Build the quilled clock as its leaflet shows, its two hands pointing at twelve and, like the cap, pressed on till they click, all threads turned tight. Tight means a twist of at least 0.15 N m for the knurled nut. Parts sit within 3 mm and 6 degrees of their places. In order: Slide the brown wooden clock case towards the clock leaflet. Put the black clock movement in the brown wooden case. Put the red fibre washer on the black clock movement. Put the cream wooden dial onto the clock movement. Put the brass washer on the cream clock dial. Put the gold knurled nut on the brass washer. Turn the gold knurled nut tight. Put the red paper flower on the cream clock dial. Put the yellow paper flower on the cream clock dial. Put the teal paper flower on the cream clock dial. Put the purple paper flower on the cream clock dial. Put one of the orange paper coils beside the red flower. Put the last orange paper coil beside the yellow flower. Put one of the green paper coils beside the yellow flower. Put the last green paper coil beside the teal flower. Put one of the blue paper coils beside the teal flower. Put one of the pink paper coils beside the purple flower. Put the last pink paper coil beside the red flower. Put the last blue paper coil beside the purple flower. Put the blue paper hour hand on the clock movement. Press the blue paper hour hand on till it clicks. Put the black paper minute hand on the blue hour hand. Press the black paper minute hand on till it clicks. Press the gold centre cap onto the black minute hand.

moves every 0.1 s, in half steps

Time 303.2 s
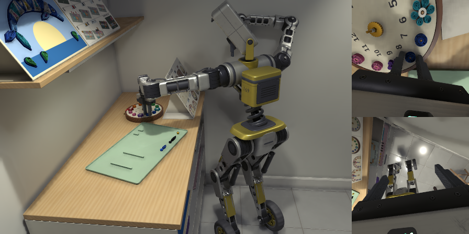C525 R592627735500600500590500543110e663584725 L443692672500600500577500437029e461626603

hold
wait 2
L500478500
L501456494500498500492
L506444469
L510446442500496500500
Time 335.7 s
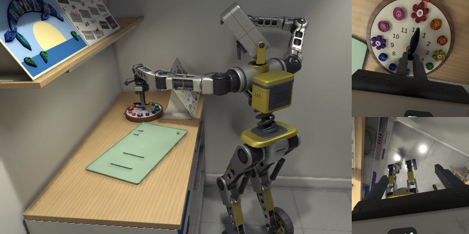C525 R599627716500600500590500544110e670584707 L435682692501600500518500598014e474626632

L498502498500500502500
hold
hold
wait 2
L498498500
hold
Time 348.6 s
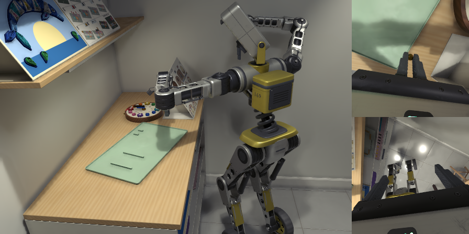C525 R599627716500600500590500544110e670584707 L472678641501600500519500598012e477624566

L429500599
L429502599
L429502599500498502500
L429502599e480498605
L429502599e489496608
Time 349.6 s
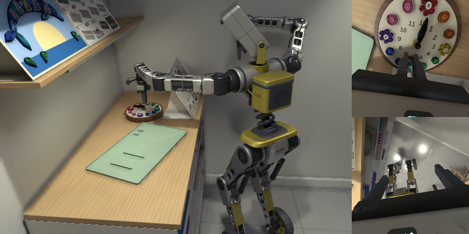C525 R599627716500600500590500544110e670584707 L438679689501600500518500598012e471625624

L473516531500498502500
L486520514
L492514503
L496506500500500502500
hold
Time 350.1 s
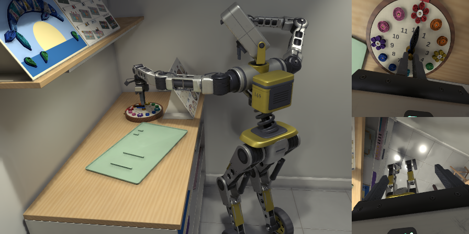C525 R599627716500600500590500544110e670584707 L435682692500600500518500598012e474626631

hold
hold
L498502500
L498506500
L498508500
L500510500
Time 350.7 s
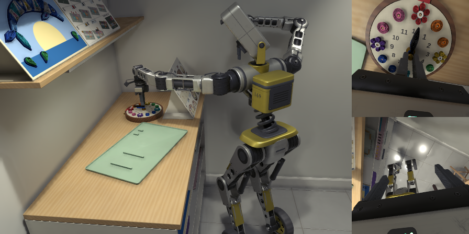C525 R599627716500600500590500544110e670584707 L435683692500600500517500598012e474627632

L500510500
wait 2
L500502500
hold
L500506500
L500510500
L500516500
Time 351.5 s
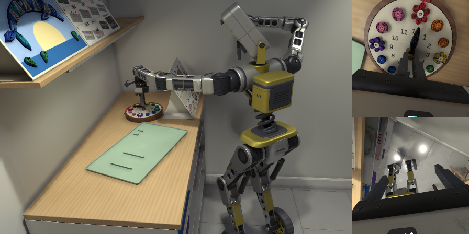C525 R599627716500600500590500544110e670584707 L435685692500600500517500598012e474627632

L500520500
L498520500
hold
hold
L498508500
L498502500500500500510
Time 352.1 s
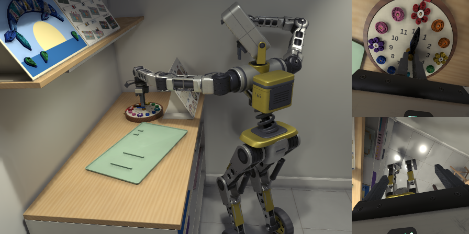C525 R599627716500600500590500544110e670584707 L435685693500600500517500598012e474628632

L498500500500500500507
L500500500
hold
hold
hold
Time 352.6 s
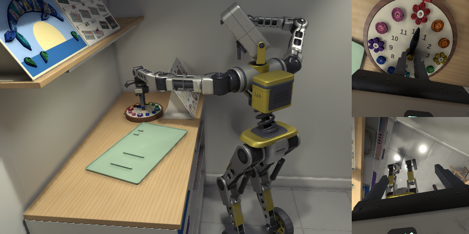C525 R599627716500600500590500544110e670584707 L435685693500600500517500598019e474628632

L500480500
L500456500500500500540
L502434498500500500540
L504422498500500500537
L507418495
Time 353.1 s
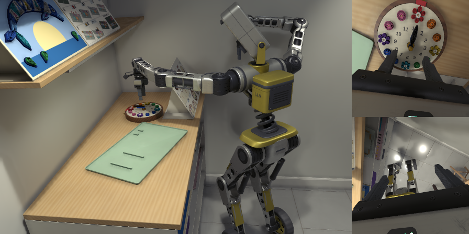C525 R599627716500600500590500544110e670584707 L435670692500600500517500598060e473622631

L513426488
L522450481
L527474477
L525488477
L522496481
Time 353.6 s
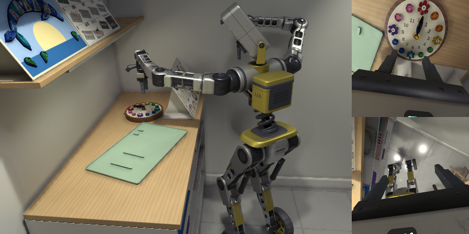C525 R599627716500600500590500544110e670584707 L441660687500600500517500598060e471618623

hold
L504502498
hold
hold
hold
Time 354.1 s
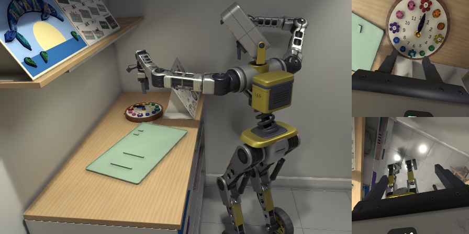C525 R599627716500600500590500544110e670584707 L442660686500600500517500598060e470618621

hold
hold
hold
hold
hold
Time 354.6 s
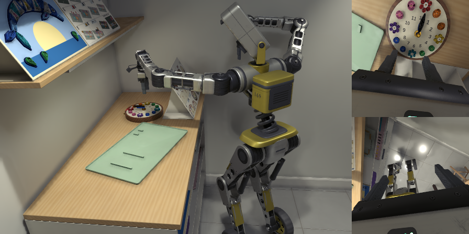C525 R599627716500600500590500544110e670584707 L442660686500600500517500598060e470618621

done
